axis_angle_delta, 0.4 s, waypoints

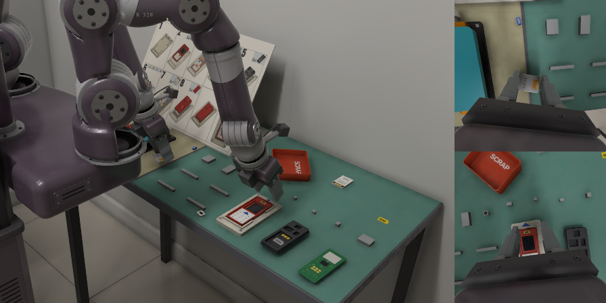R 386 -324 58, 51 0 -86, 0 -100 1, 44. L 341 -10 44, 33 -9 -94, -26 -97 1, 42. Base. Camera -434 -908 715, 66 57 -49, 68 -74 4

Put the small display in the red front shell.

right position: -4.0 -11.3 1.8; rotation: 0.03 0.94 -0.35 6.5; gripper: 6.0
left position: 0.8 -11.3 2.7; rotation: 0.01 0.00 -1.00 27.6; gripper: 4.1
